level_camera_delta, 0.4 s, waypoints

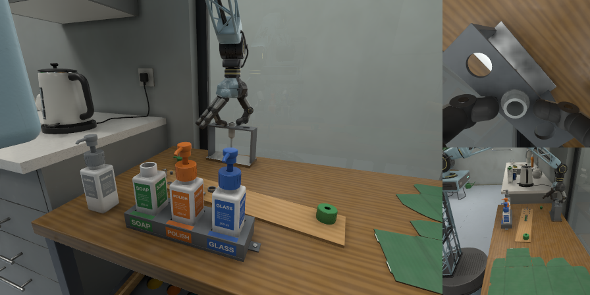R 41 189 839, 0 100 0, -94 0 -33, 37, tips 0 -31 158, 30 125 157, 0 29 160, -30 124 158. Base. Camera 339, 0 32 95, 100 0 0

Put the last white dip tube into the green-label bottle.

R500501500500500500490t500505500i500500500m500495500r500501499 B500500500
